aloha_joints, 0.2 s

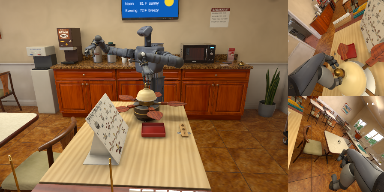R joints 112 77 -82 112 79 -77 35, 520 -370 1174, 17 0 -99, 98 1 17, 29, tips 16 16 107, 16 77 108, 6 44 74, -10 40 66, -22 39 59. L joints 88 58 -77 99 53 -109 96, 561 396 1039, 0 0 -100, -42 -91 0, 34, tips 16 -22 124, 24 -72 125, 6 -71 125, -10 -40 66, -22 -40 59. Torso joints 674. Base. Camera 1705 1344 1437, -72 -61 -32, -64 76 -1
[1.539, 1.009, -1.342, 1.732, 0.930, -1.902, 1.678, 0.35, 0.016, -0.022, 0.124, 0.024, -0.072, 0.125, 0.006, -0.071, 0.125, -0.010, -0.040, 0.066, -0.022, -0.040, 0.059, 1.962, 1.351, -1.436, 1.950, 1.379, -1.340, 0.610, 0.31, 0.016, 0.016, 0.107, 0.016, 0.077, 0.108, 0.006, 0.044, 0.074, -0.010, 0.040, 0.066, -0.022, 0.039, 0.059, 0.674, 0.000, 0.000, 0.000]

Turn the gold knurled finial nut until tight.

[1.537, 1.010, -1.342, 1.732, 0.929, -1.900, 1.680, 0.32, 0.015, -0.024, 0.124, 0.024, -0.069, 0.125, 0.006, -0.068, 0.125, -0.010, -0.040, 0.066, -0.022, -0.040, 0.059, 1.962, 1.351, -1.436, 1.950, 1.380, -1.341, 0.610, 0.31, 0.015, 0.016, 0.107, 0.016, 0.077, 0.108, 0.006, 0.044, 0.073, -0.010, 0.040, 0.066, -0.022, 0.040, 0.059, 0.674, 0.000, 0.000, 0.000]
